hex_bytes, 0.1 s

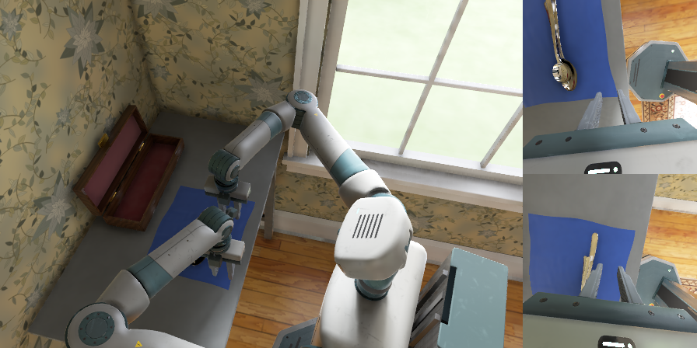R -96 1035 687, 0 100 7, 97 1 -25, 36. L -108 1038 482, 0 100 -1, 97 -1 -23, 36. Base. Camera 1896, 0 77 64, 100 0 0

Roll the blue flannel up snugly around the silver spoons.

8D489D8278017DB7E9B8C80A7FE803800800800B72800800800
